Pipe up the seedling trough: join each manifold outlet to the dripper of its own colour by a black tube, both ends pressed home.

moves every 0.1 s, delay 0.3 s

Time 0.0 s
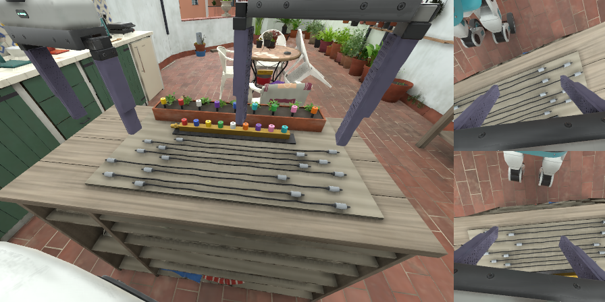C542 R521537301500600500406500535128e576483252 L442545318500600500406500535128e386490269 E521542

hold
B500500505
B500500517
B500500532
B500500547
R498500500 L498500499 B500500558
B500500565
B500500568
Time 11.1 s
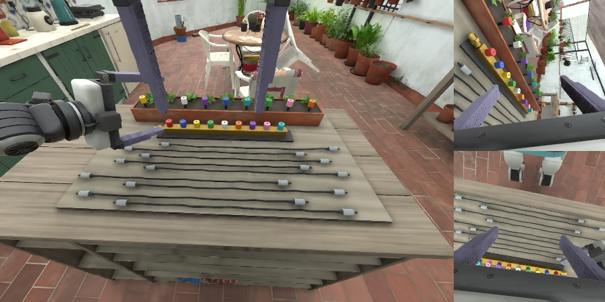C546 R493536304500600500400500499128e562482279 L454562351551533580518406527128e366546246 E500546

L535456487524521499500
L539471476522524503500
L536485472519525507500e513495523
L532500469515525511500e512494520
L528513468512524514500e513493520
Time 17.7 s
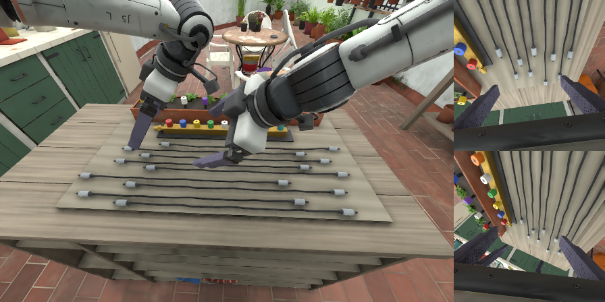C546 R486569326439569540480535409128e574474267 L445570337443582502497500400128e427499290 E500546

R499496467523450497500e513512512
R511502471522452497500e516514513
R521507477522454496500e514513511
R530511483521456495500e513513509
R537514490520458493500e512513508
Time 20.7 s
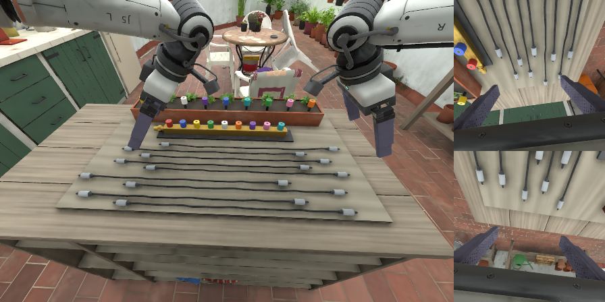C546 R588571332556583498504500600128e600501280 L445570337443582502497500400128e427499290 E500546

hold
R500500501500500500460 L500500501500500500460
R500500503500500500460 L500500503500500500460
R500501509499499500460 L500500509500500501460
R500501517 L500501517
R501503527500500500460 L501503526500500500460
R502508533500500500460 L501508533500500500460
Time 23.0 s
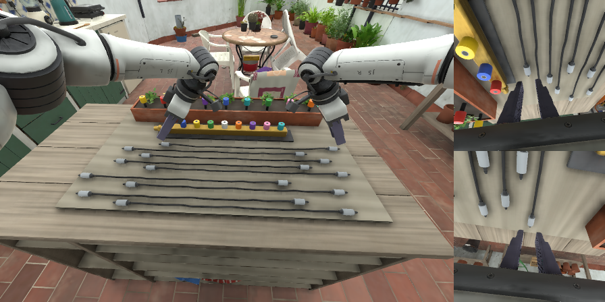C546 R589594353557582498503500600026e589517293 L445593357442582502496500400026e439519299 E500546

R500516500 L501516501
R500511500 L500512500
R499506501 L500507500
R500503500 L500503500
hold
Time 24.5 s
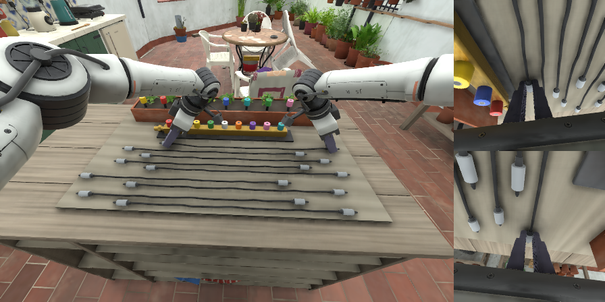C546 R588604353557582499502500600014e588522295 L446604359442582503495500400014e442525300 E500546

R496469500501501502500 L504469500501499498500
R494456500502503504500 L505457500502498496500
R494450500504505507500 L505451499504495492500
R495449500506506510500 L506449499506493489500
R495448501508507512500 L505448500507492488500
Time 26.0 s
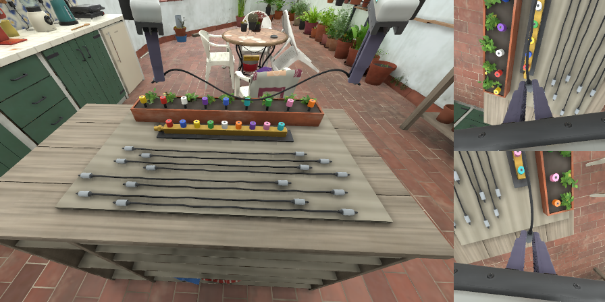C546 R581548361515598515536480591014e597502283 L453549364485597517530521407014e426498289 E500546

R482499520509509514500 L516500513508492485500
R477500521509509514500 L519500513508492485500
R473500520509508514500 L520500512508492485500
R470500518509508514500 L521500511508491486500
R469500514509508514500e509504495 L521500509508491486500
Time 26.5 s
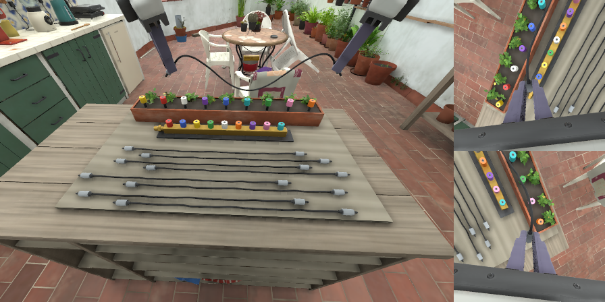C546 R573546373492594532557478579014e599505283 L461546372509594533553523418014e418498287 E500546

R468499511509508514500 L521500506508492486500
R468500508509508514500 L520501503508492485500
R469504506509509513500 L520505501508491485500
R470508506509509514500 L519512499508491486500
R472514510509508514500 L518519497508492486500
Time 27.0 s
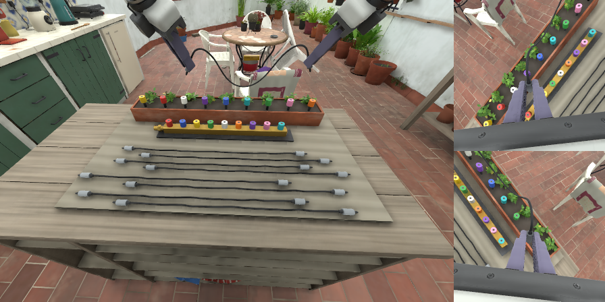C546 R558545381476584548573483566014e603508282 L472546377525584548570518431014e410501285 E500546

R476519515509508514500 L516526496508492486500
R480523520508507513500 L512534494507492487500
R485527522507506511500 L510538493506493488500
R490529518505504507500 L507540493504496492500e494518506
R494528513502502503500 L504539495502498496500e497522509
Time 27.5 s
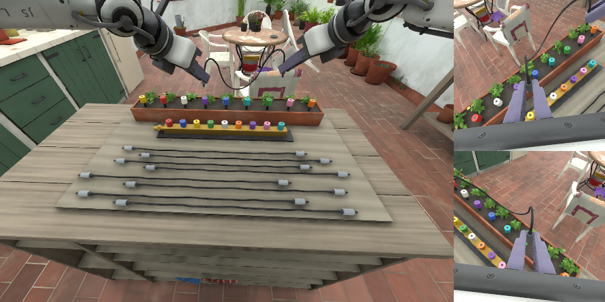C546 R541553387465565567586495550014e608513280 L482556376537565567584507447014e402503282 E500546

R498522508501501501500 L501532498
R500518504 L500525500
R501512501 L500517500
R501508500 L499510501500500500500
L499504501
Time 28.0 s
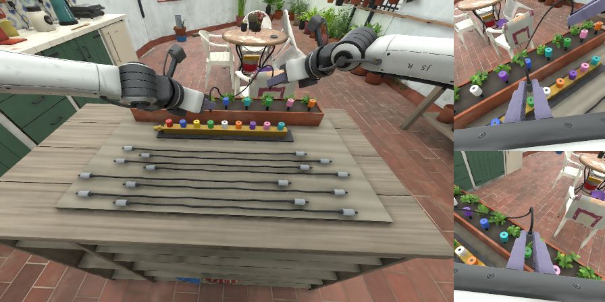C546 R537567395463558573589500545014e606521285 L485576373539558572588500452014e399513285 E500546

L500501500
hold
hold
R501504499 L498504500
R503508498 L496507501
R502510499 L497509501
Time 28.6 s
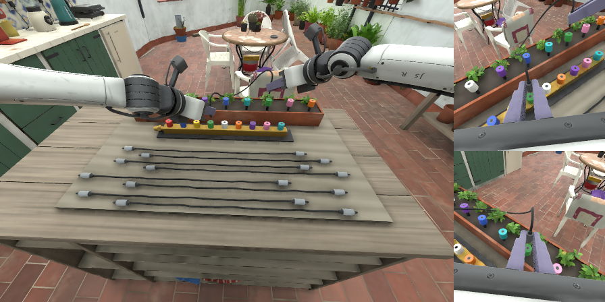C546 R537570395463558573589500545014e606522285 L485580373539558572588500452014e399517286 E500546

R501510499500499500500 L498508501
R500510500 L499509500e500504501
R501511500499500500500 L499510500e502503502
R501515499498501499500 L499514499498500500500e503504503
R502521499497500498500 L498521498497500501500
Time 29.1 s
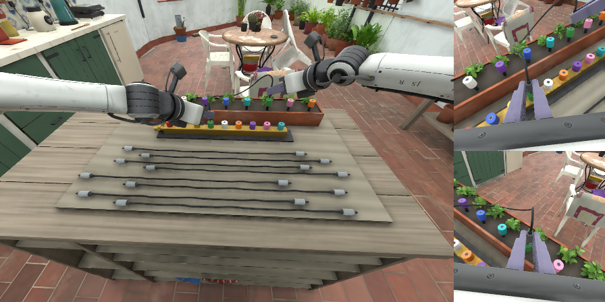C546 R538574394463558573589500546014e606524285 L484584374539558572588500452014e398520287 E500546

R503529498494494498500 L497526498496505502500
R504531497493488498500 L496530498494511503500
R503531497493485497500 L496531497493514504500
R502527497494485497500 L497528496494514504500e518474503
R503527497494494496500 L499528496494505504500e506499503
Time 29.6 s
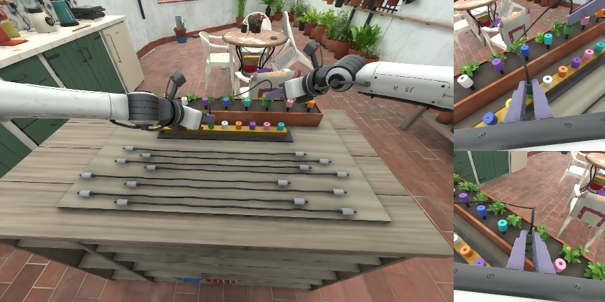C546 R538578396458557570586501551014e606527287 L484588375545556569584500446014e398523288 E500546

R503527497494505496500 L497526497495494504500e491529502
R503527498494510496500 L496525498495489503500e493532503
R504527498493513496500e492476502 L496525498494487503500
R504526498493514497500 L497523498494486503500
R504518498495510498500 L498516499496490502500
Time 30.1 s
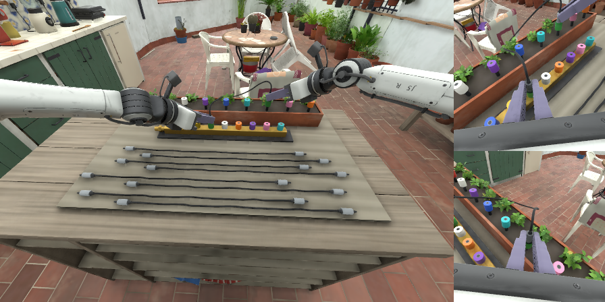C546 R538579396451557565580500560014e607533287 L484588375551557564578500437014e396522287 E500546

R502509499497504499500 L499508499497496501500
R501501499499501500500 L499501500498500501500
R500494500500500501500 L500495500500500500500
R500492500 L500494500
R500492500501500500500
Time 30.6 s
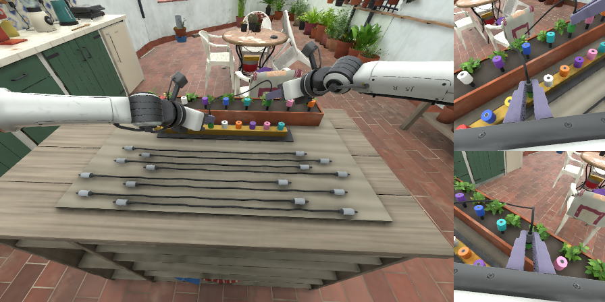C546 R537578395463557573589500546014e605523286 L484588374540557572588500452014e396529288 E500546

hold
hold
R500492500502500501512 L500494500502500500512
hold
hold
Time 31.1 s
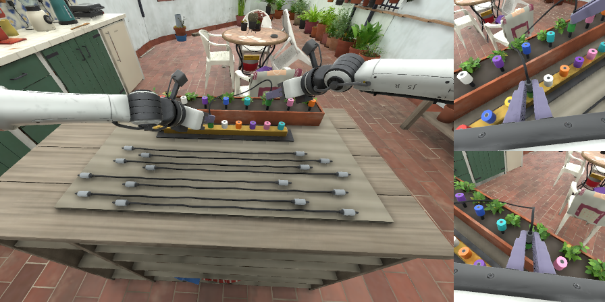C546 R537578394463558572589500546014e605522285 L484588373539558571588500452014e396528286 E500546

hold
hold
hold
hold
hold
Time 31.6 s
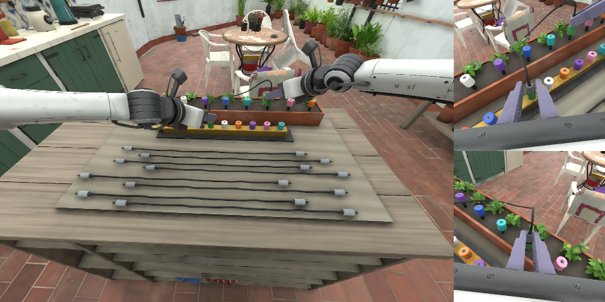C546 R537578394463558572589501546014e605522285 L484586373539557572588501452026e396527286 E500546

R502506496 L500500499
R504506494 L498498496
R506498488 L495493490
R510487479499499499500 L491486483499501501500
R513481472498499498500e519486478 L488483479498502502500e485482485
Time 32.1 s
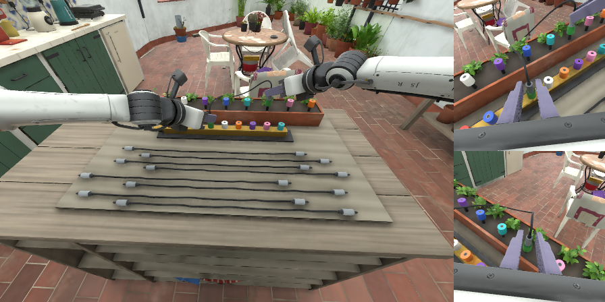C546 R537575395462556573589500546026e605522285 L484586374539557572588501452026e396528287 E500546

R515479467496497495500 L486486479497503505500e489476485
R515479465494495491500 L486490482495505509500e495474488
R514483466492493488500 L485494485493507512500e499473490
R511488467491491486500 L482498486492508514500
R508493470490491486500 L478500486492509515500
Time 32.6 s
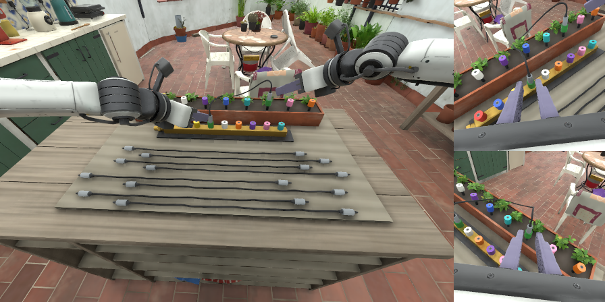C546 R544566381463561570587497548026e614516276 L478579364539561569586504449026e389521281 E500546

R506497472490491486500 L476501484491509515500
R505500474490491486500 L474501484491508514500
R504500475490492486500 L473500485492508514500
R503500475490492486500 L473500488492509515500
R504501476491492486500 L473500493491509515500
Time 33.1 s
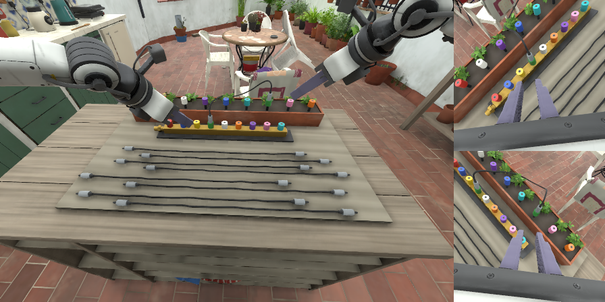C546 R549561366470578556578486561026e617510270 L468578356531578555575515436026e388510275 E500546

R505503478491492486500 L474501497491509514500
R505504480490492486500 L474502499492508514500
R504507484491492486500 L473504501492508515500
R504512488491492486500e481490511 L473506501492508515500e513494508
R506517493491492486500 L473508501492509515500
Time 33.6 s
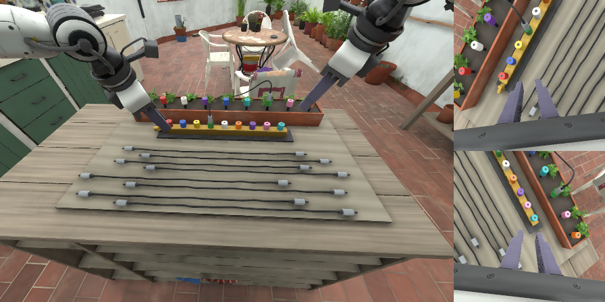C546 R552562351488593536560479577026e612504271 L451578351514592535556522420026e388507274 E500546

R506520497491491486500 L473509502493509514500
R505523499491492486500 L473511502493508514500
R505524500491492486500 L473512502492508515500
R505524499491492486500 L474512501492508515500
R506525499491492486500 L474512501492508515500
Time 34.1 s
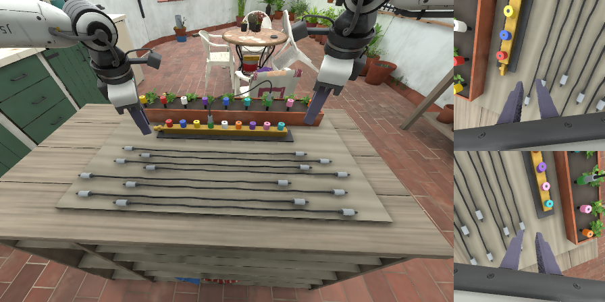C546 R555570347509598519541479589026e602500278 L437582351492598520536522409026e395506279 E500546

R505524500492492487500 L474511501493508514500
R505524500492492487500 L475512501493509514500e510510511
R504523500491492486500 L479511501492509514500e512512512
R503522500491491486500 L484511501492508514500
R502518500492492487500 L489509501493508514500
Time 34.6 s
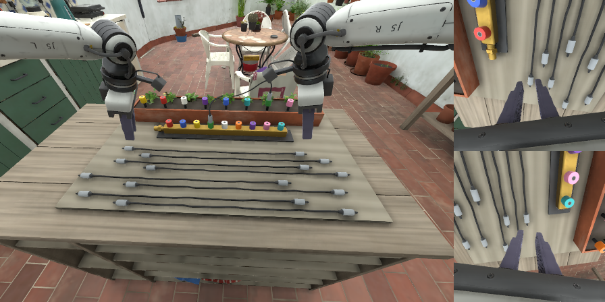C546 R558583346533594506522486597026e588504288 L422589351468594509516515402026e402508285 E500546

R501514499493493488500 L494506500494507513500e517509511
R500509500495495492500 L497504499495505510500e512511509
R500505500497497495500 L499503500497504507500e507509506
hold
R500501500
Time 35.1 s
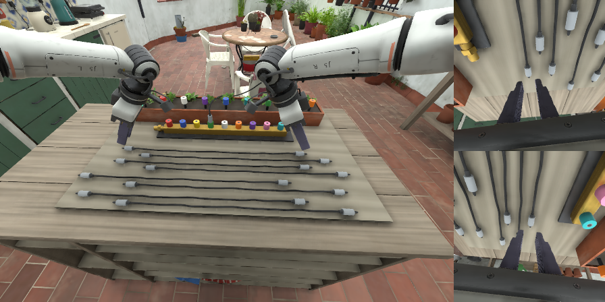C546 R559593346555584498505499600026e573511296 L415593352446584502499502400026e410513291 E500546

L500500500500500500500
hold
L500501500
R499503500 L500504500
R499507501 L500508501
R499513502 L500513501
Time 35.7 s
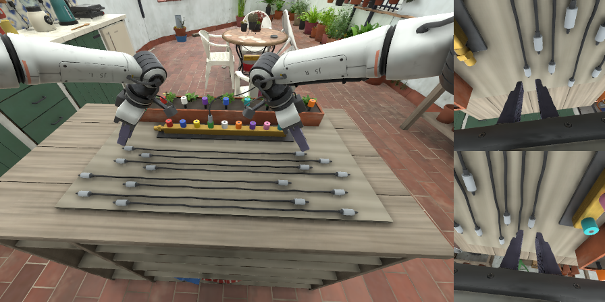C546 R559594346557582498504500600026e570513297 L415594352443582502496500400026e412515293 E500546

R499518501 L500517501499501500500
R499518501 L499518501
R500515501 L500515500
R500510500 L500511500
R500506500 L500506500
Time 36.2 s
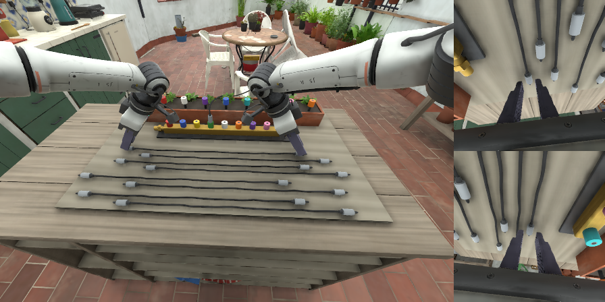C546 R559600347557582497504500600026e569516298 L415600352442582502495499400026e412518294 E500546

R500503500 L500503500
hold
R500501500
R500501500500500500475 L500502500500500500475
hold
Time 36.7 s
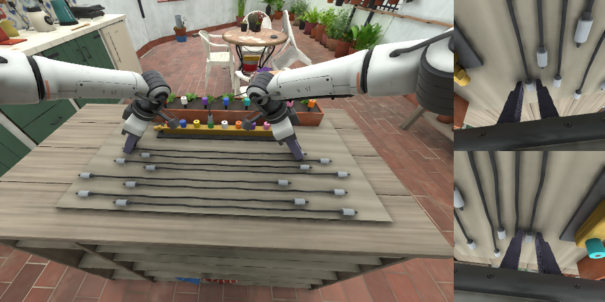C546 R559604347557582498504500600026e568519299 L415604352442582502495500400026e413521295 E500546

hold
hold
hold
hold
R500498500 L500499499
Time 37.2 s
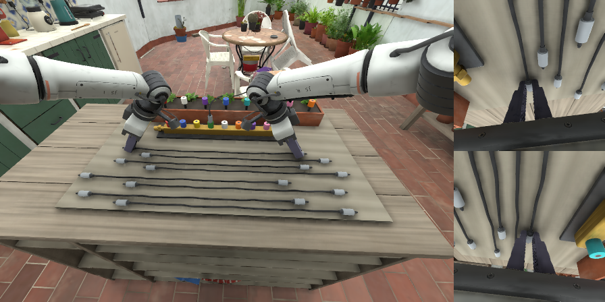C546 R558604347557582498504500600013e568519299 L415604353442582503495500400013e413521295 E500546

R499490500 L501491499
R497477500501500501500e500484496 L503478500500499499500
R495463500502501502500 L505462500501498497500
R495453500503503505500 L505453499503496494500
R494449500505506509500 L506449500505494490500
R494447501507508512500 L506448500507493488500
R495447503508508513500 L505447502507492487500
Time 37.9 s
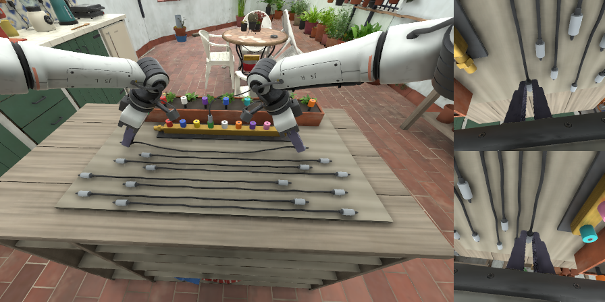C546 R557595347556583499504498600013e569513297 L416595352444583502497500400013e412516293 E500546

R496448505509508513500 L505449504507491486500
R496451510509509514500 L505451507508491486500e493483487
R495456515509509514500 L507456511508491486500e498485490
R494463519509508514500 L508463515508491485500
R492472523509508513500 L509472518508491485500
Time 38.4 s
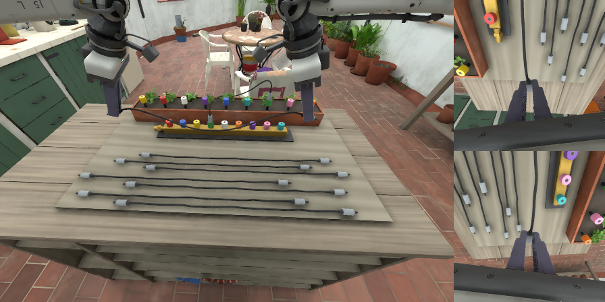C546 R554566348536593505519487597013e580499289 L419566353464593507512512401013e404505285 E500546

R492480525509509513500 L509481519508491486500
R492488525509508514500 L511488520508491486500
R494495525510508514500e510502498 L515495519509492486500
R495498525510508514500 L523499518509492486500
R495499525509508514500 L536500518508491486500
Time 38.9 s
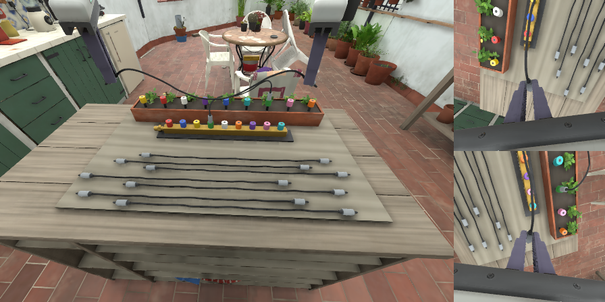C546 R551547359513598517540480590013e583496286 L424547361489598518534520408013e404500282 E500546

R498500524509508513500 L547500517508492486500
R501501521508508512500 L554501514507493487500
R502500517507506511500 L555500511506493489500
R503499514507505510500 L556500508506494490500
R505500511506506509500 L557500506506495490500e513497505
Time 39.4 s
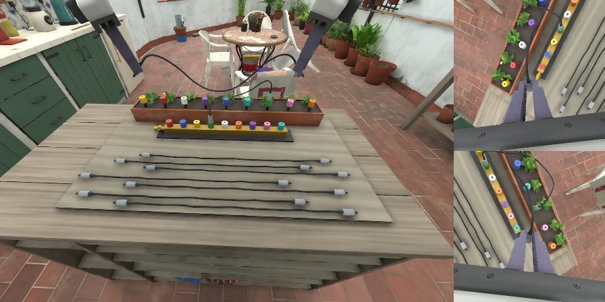C546 R548546372491594533558478578013e589499285 L440546371510594533554523419013e404503283 E500546

R505500509506506509500 L556500504506495490500e515496505
R505500507506505509500 L555499503505494490500e516497505
R506500505506505509500 L555500502505494490500
R506500503506505509500 L556502500506495491500
R505502501506505509500 L555504499506495491500
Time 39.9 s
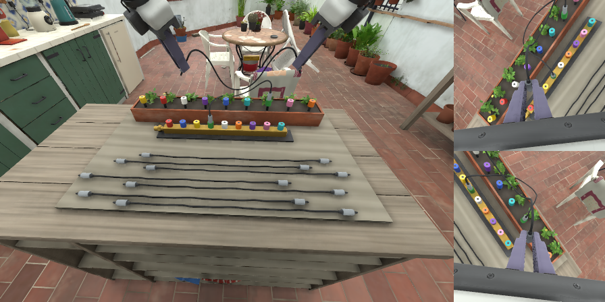C546 R550546380478586546571482568013e597503283 L471546376523586545567519428013e411502287 E500546

R505505502506505509500 L554506498505494490500
R505507504506505509500 L554510497505494490500
R506510507506506509500 L553514495506495490500
R506514510506506510500 L550518494507494489500e525498502
R505518514506506511500 L545524494506493488500e526499502
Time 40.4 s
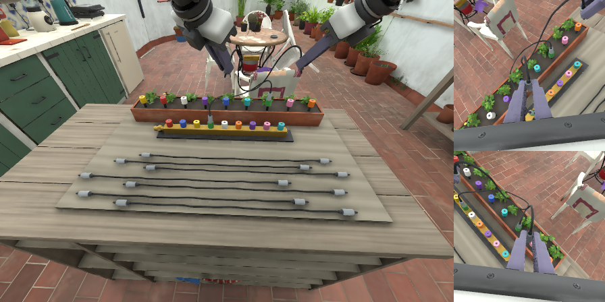C546 R553547382469575558580487559013e608507277 L502548376532576556577513438013e423502290 E500546

R504522518507506510500 L540532493506493489500e526505504
R504526519506505508500 L532538492505495491500
R503529516503503505500 L522539493503497494500
R502526512502502503500 L512536496501498497500
R500521506e497504505 L505530498
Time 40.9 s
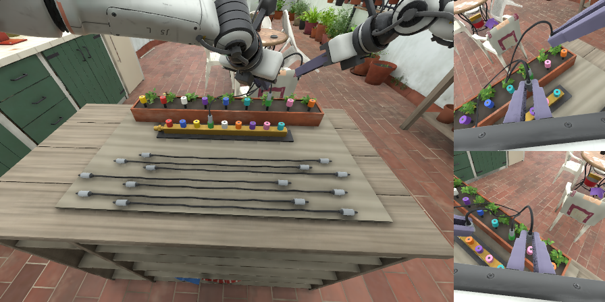C546 R555555388464562570588497548013e615515275 L528560373538562568586504449013e437502293 E500546

R500516502e498502503 L500523500500500499500
R499510500 L499515500
R500506500 L499508500
hold
hold
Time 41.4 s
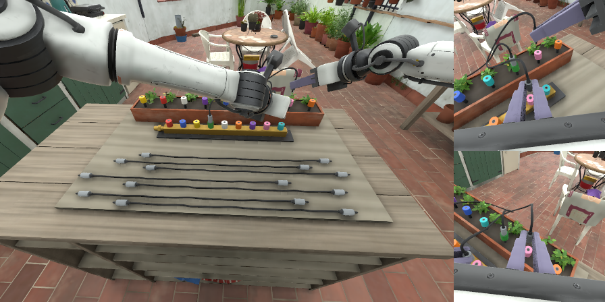C546 R556568394463557573589500545013e614521277 L535578371540558571587500451013e443512297 E500546

R500500500
hold
R501502500 L499502501
R503506500 L498506502501500500500
R504509500 L497509502e501503501
R503509500 L498509501
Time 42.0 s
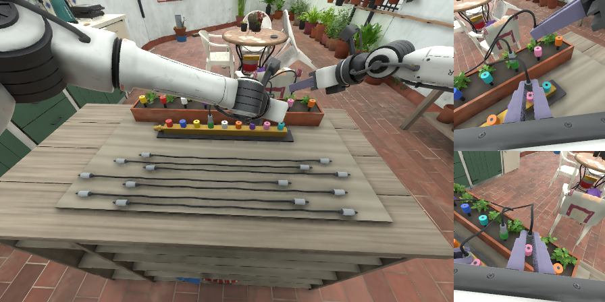C546 R556570394463557573589500545013e614521277 L535580371540558571587500451013e443514297 E500546

R501509500499500499500 L500508500
R500510500 L500510500
R500513499498500499500 L500512500499500501500
R502518498497500499500 L500516499498500501500
R502525498496497499500 L499523498497502502500
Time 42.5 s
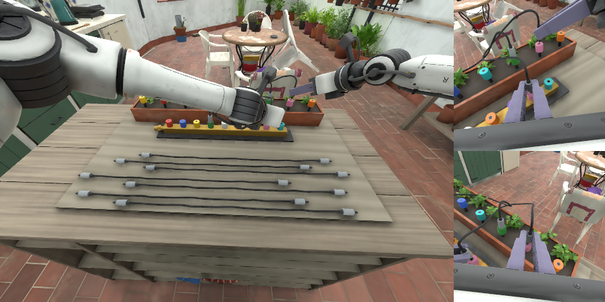C546 R557574394463558573589500545013e614523278 L534585372540557572587500451013e443516298 E500546

R503533497494491498500 L498527498496508502500
R503532496493486498500 L497529498495513503500
R503532497492483497500 L497530498494516504500e495497499
R503532497493489497500 Le502497499
R503531497493503496500 L497527499494496504500
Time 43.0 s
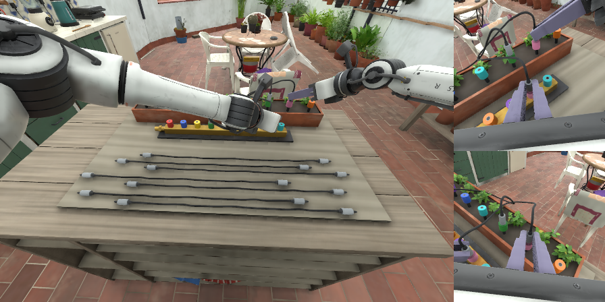C546 R558578395456557570585500553014e615529280 L534588373547556569583500444013e441520300 E500546

R503528497493513496500 L498525499495487504500
R504528497493515496500 L498524498495484504500
R504524497494512497500 L498520498495487503500
R503515498496506499500e497486500 L499513499496494502500
R502506499497502500500e499492499 L499506500498498501500
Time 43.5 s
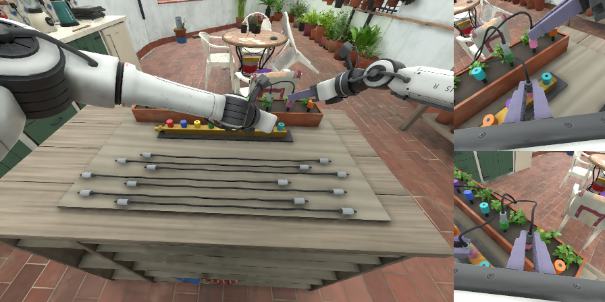C546 R558579395457557570585500552014e615531281 L534589373546556569583500444013e440521301 E500546

R501498499499501500500 L499499501499499501500
R500494500501500500500 L499495502500499500500
R500493500
hold
hold
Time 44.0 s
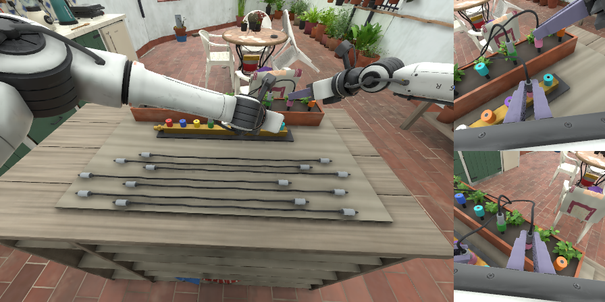C546 R557578394463557573589500545013e614523278 L534588371540558571587500451013e442520299 E500546

R500493500501500501512 L499495501502500500513
hold
hold
hold
hold
L501501500500500500500
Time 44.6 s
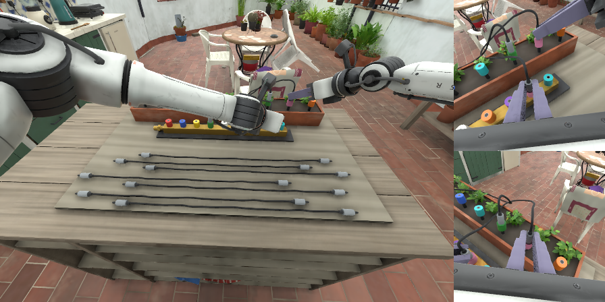C546 R557578393463558572589500546013e614523278 L534588371540558571587500451013e442519298 E500546

R502503497 L500500498
R504497492 L497495492
R507489484500500499500 L492490486e490485496
R511483476499500498500 L488485481499501501500e486479494
R514478469497498496500 L486484478497502504500
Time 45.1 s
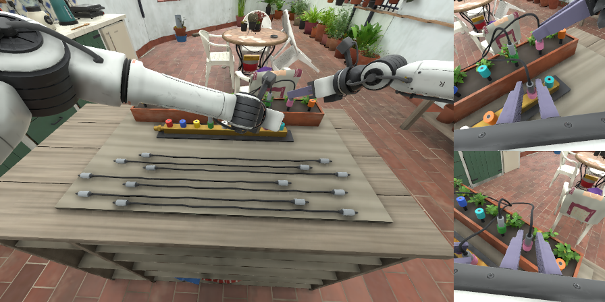C546 R557576394462557573589500545025e615523277 L534587372540557572587501452026e442519299 E500546

R515478466495495493500 L484487480496504508500
R514480466493493490500 L482493483494506511500
R512485466491492488500 L477497485492508513500
R509489468490492486500 L471499485492508514500
R505494470490491486500e498486495 L465500482492508514500
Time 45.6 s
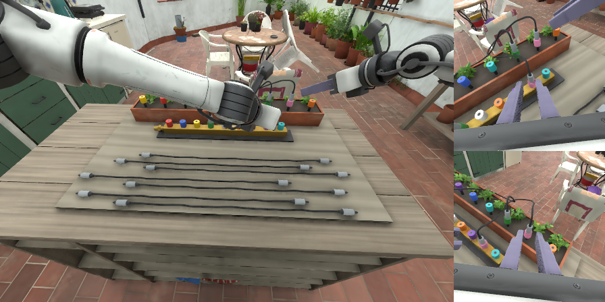C546 R564566380464561570588496548025e623519266 L527579362539561569586504448026e435508295 E500546

R503498472490491486500e496486498 L461501481491508515500
R503500474490492486500e494487501 L459501480491509515500
R503501475491492486500e493487503 L459501480491509515500
R503501475491491486500 L458501482492508515500
R503501474490491486500 L459500485492508515500
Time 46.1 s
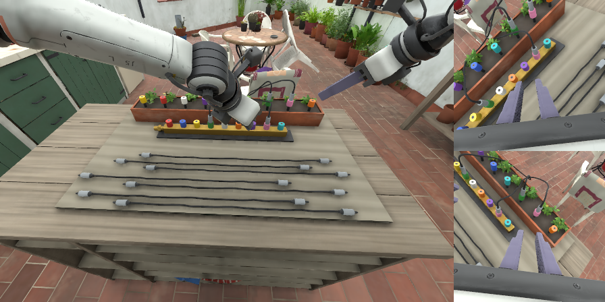C546 R569561363472580554577485562025e624513261 L510578352529579553574516435026e426498289 E500546

R503503474490492486500 L459501489491509515500
R503505476491492486500 L459503494491508515500e490501497
R503509478491492486500 L459505499492508514500e495501499
R503514481490492487500 L459506501492508515500
R503519485490492487500 L459508502492508515500
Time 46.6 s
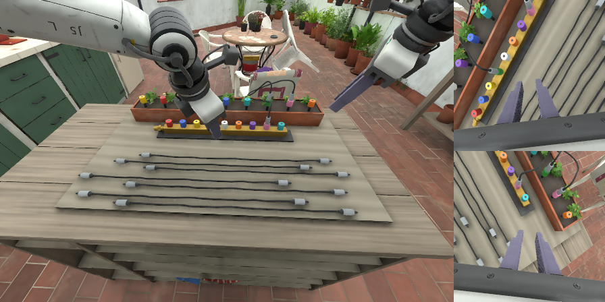C546 R571561350487592537562478575025e620507263 L490578344515591538558523422026e415497285 E500546

R504522490491492486500 L459510502492509515500
R504524494491492486500 L459511502492508515500
R504525497491492486500 L459511502492508514500
R505524499491492487500 L460512502492508514500
R505524500491492487500e476499521 L460512502492508515500
